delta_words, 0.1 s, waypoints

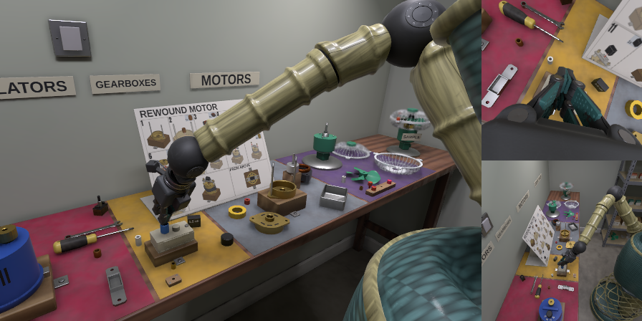R -196 398 651, -41 82 40, 70 0 72, 0. Camera 518, 1 35 93, 100 -2 0

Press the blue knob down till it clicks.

R up 5 away 1 cw 1
